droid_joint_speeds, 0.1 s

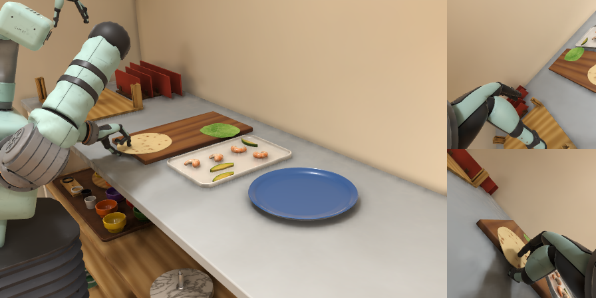R joints 150 16 -109 132 -160 107 -64, 417 59 21, 46 5 -89, 88 9 46, 14, tips 13 21 104, 13 59 105, 6 37 62. L joints 44 135 9 93 158 -101 51, 425 368 345, 0 0 -100, -100 0 0, 81, tips 13 10 103, 18 -89 104, 3 -90 105. Torso joints 117. Base. Camera -76 -1178 552, 52 76 -39, 82 -58 -5

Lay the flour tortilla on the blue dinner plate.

[0.00, 0.00, 0.00, 0.00, 0.00, 0.00, 0.00, 0.88, 0.003, 0.010, 0.000, 0.000, -0.010, 0.000, 0.000, 0.000, 0.000, 0.00, 0.00, 0.00, 0.00, 0.00, 0.00, 0.00, 0.00, 0.000, 0.000, 0.000, 0.000, 0.000, 0.000, 0.000, 0.000, 0.000, 0.000, 0.000, 0.000, 0.00]
